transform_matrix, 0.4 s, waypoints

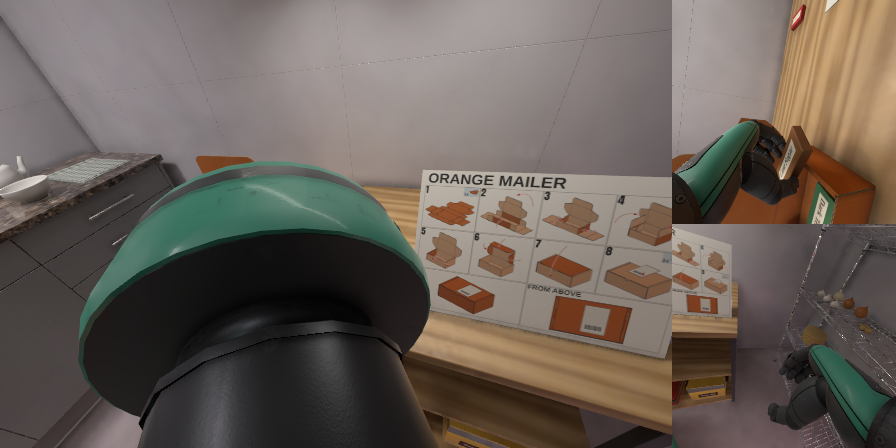R 442 -242 941, -5 36 -93, 92 37 9, 45, tips 15 17 124, 21 77 126, 4 77 125, -12 77 122, -27 80 109. L -31 639 902, -19 52 -83, -90 -43 -6, 38, tips 15 -21 124, 21 -76 125, 3 -73 126, -12 -68 122, -27 -71 110. Base. Head 76 36. Camera 80 85 1298, 11 78 -61, 96 -24 -13
right matrix: -0.382 0.923 -0.054 0.442 0.856 0.375 0.357 -0.242 0.349 0.090 -0.933 0.941; gripper: 0.045; thumb: 0.015 0.017 0.124; index: 0.021 0.077 0.126; middle: 0.004 0.077 0.125; ring: -0.012 0.077 0.122; little: -0.027 0.080 0.109
left matrix: 0.391 -0.900 -0.193 -0.031 -0.737 -0.432 0.520 0.639 -0.552 -0.061 -0.832 0.902; gripper: 0.038; thumb: 0.015 -0.021 0.124; index: 0.021 -0.076 0.125; middle: 0.003 -0.073 0.126; ring: -0.012 -0.068 0.122; little: -0.027 -0.071 0.110
base: 0.000 0.000 0.000
head: 1.327 0.630

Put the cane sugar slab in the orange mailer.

right matrix: -0.382 0.923 -0.054 0.442 0.856 0.375 0.356 -0.242 0.349 0.090 -0.933 0.941
left matrix: 0.673 -0.615 -0.411 -0.125 -0.487 -0.786 0.380 0.708 -0.557 -0.055 -0.829 0.895; gripper: 0.024; thumb: 0.016 -0.039 0.120; index: 0.020 -0.065 0.124; middle: 0.004 -0.065 0.124
